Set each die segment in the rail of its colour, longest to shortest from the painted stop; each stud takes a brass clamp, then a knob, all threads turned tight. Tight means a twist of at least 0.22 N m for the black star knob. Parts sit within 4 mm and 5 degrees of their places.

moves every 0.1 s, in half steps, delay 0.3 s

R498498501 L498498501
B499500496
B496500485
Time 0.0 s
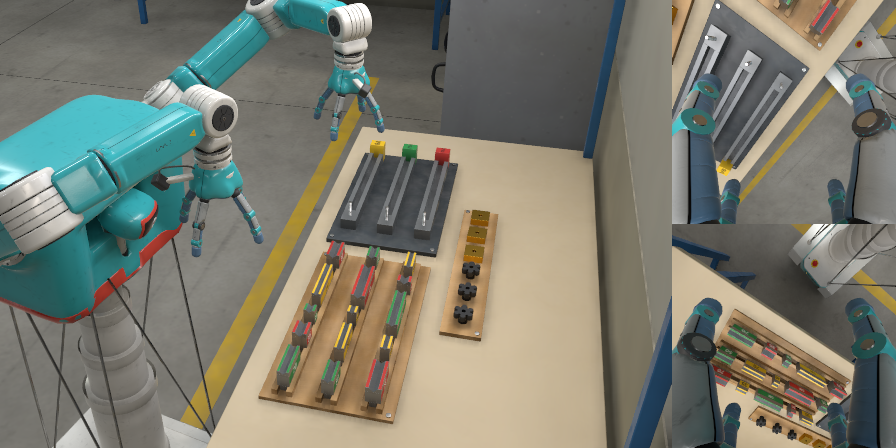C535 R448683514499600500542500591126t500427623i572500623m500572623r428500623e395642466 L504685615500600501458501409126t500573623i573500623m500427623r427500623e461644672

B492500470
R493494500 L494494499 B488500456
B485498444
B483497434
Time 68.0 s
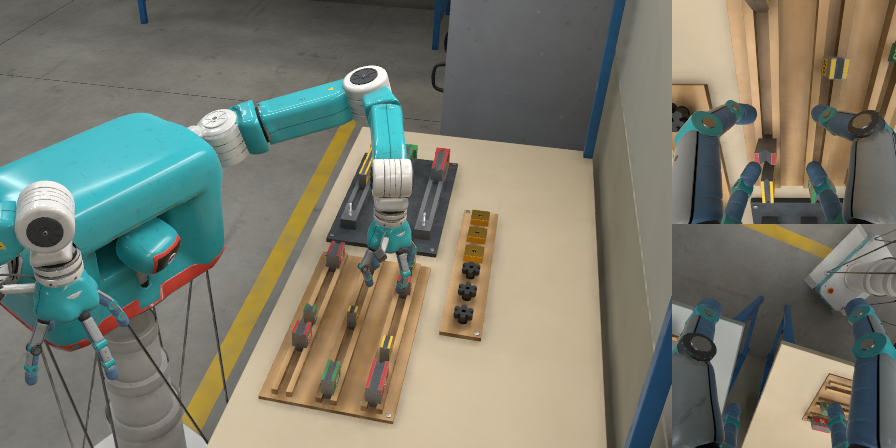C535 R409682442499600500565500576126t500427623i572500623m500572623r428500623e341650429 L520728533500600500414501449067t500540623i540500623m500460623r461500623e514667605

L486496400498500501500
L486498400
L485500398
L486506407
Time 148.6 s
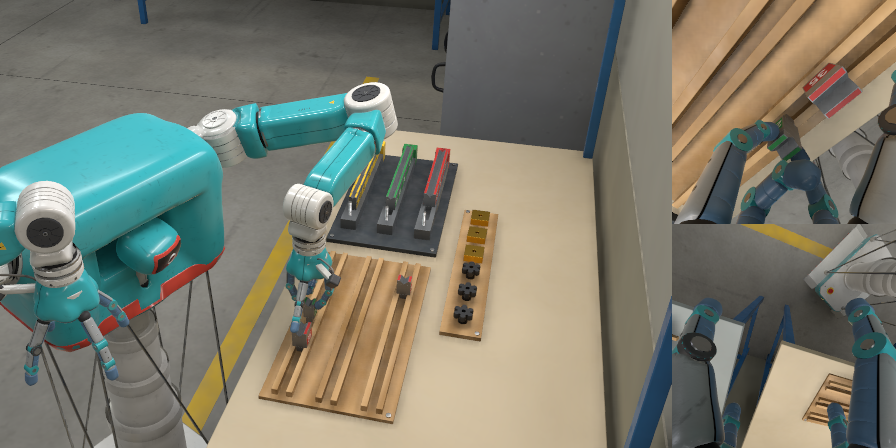C535 R409683442499600500565500576126t500427623i572500623m500572623r428500623e341650429 L484733529500600500475499403072t500602602i515500626m500517579r484500626e513665595

L541478586
L543492593
L543496593
L545496592
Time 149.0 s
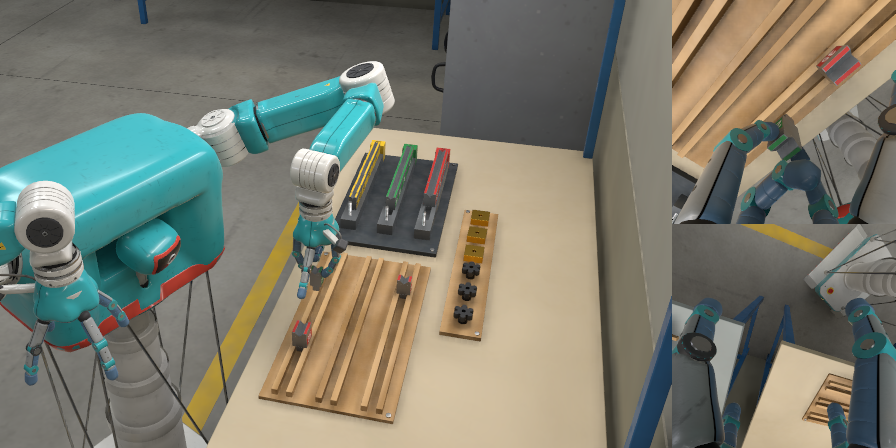C535 R409682442499600500565500576126t500427623i572500623m500572623r428500623e341650429 L490721541500600499475499403072t500602602i515500626m500517579r484500626e512662613

L545498592
L543498593
L543496593
L545496592
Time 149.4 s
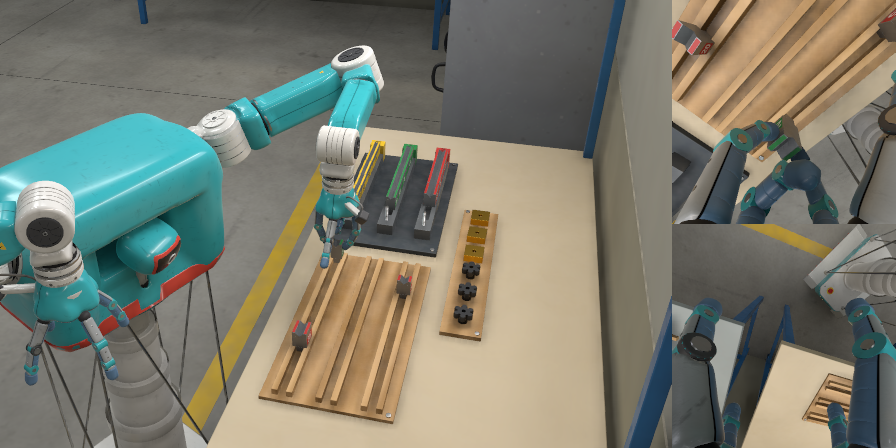C535 R409682442499600500565500576126t500427623i572500623m500572623r428500623e341650429 L500721561499600499475499403072t500602602i515500626m500517579r484500626e505663637

L545498592
L542498592502500499500
L544496591
L545496592
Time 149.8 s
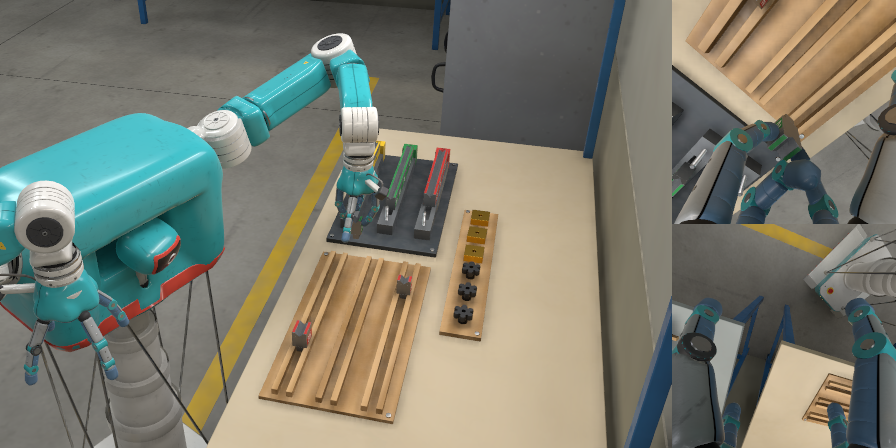C535 R409682442499600500565500576126t500427623i572500623m500572623r428500623e341650429 L510721582499600499475499403072t500602602i515500626m500517579r484500626e492664655

L545498592e454506536
L542502587
L536508579
L524526556
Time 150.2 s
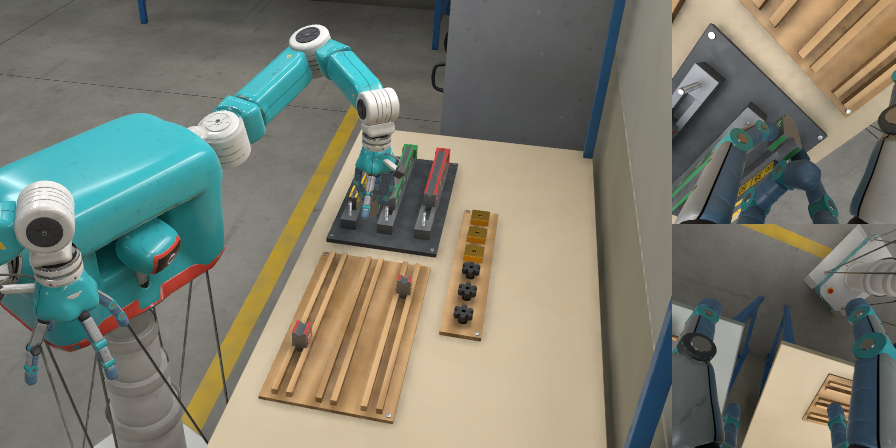C535 R409682442499600500565500576126t500427623i572500623m500572623r428500623e341650429 L520721602499600500475500403072t500602602i515500626m500517579r484500626e480664665

L513540527
L505538508
L501526502
L498512501
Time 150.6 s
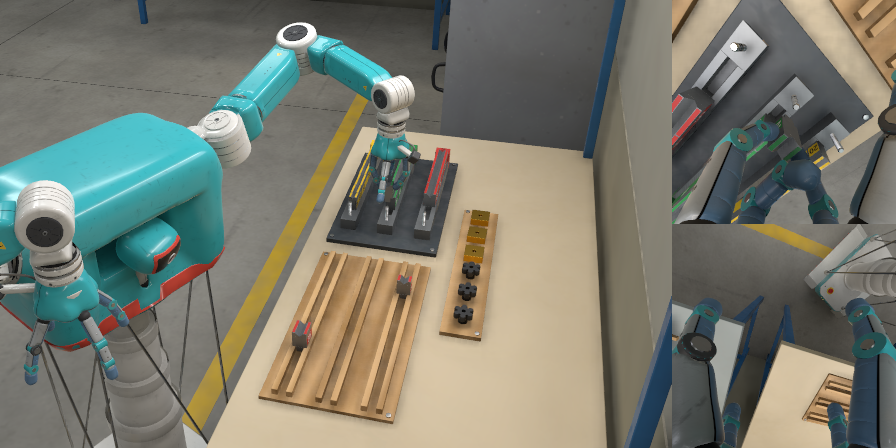C535 R409682442499600500565500576126t500427623i572500623m500572623r428500623e341650429 L527726617499600500475500403072t500602602i515500626m500517579r484500626e476665668

hold
hold
hold
hold
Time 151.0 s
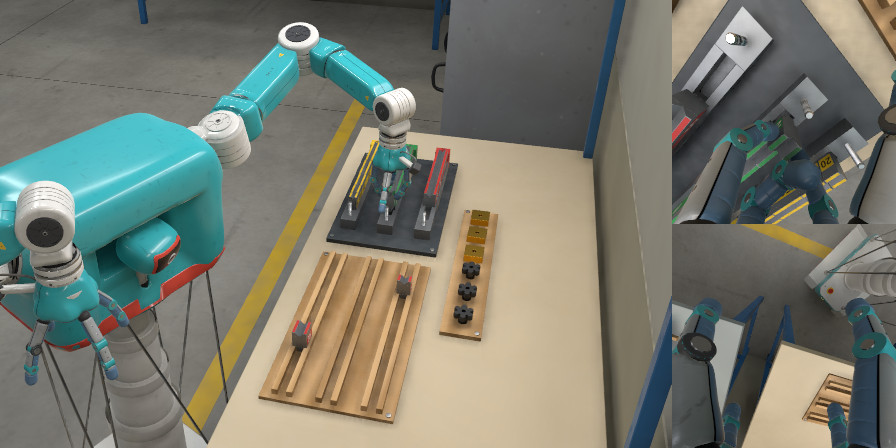C535 R409682442499600500565500576126t500427623i572500623m500572623r428500623e341650429 L527731617499600500475500403072t500602602i515500626m500517579r484500626e476664667

L500498500501500502500
L500504500500500504500
L501508502500500504500
L501508502
L498506501
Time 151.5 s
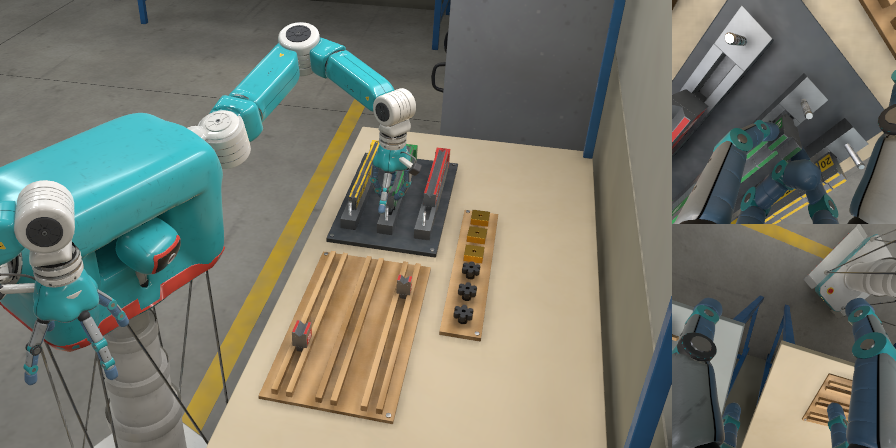C535 R409682442499600500565500576126t500427623i572500623m500572623r428500623e341650429 L527732617498600500475500403072t500602602i515500626m500517579r484500626e477665667

L498506501
L498506501
L500506500
L501506502
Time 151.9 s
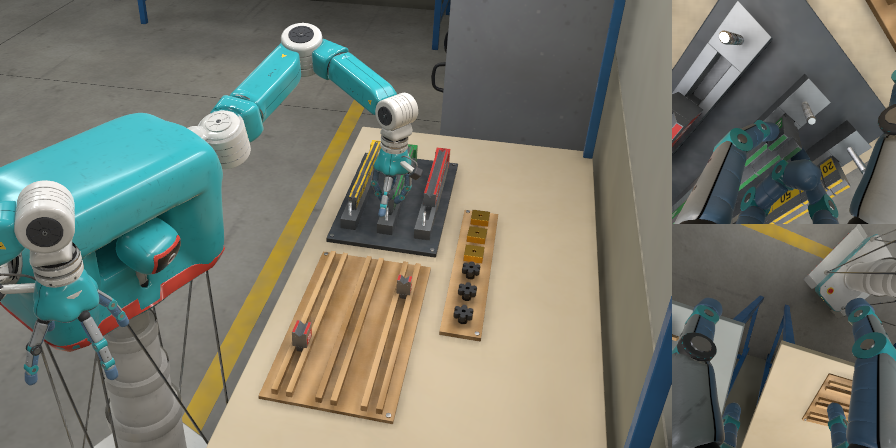C535 R409682442499600500565500576126t500427623i572500623m500572623r428500623e341650429 L527734617497600501475500403072t500602602i515500626m500517579r484500626e478665666

L500504504
hold
L499498503
hold
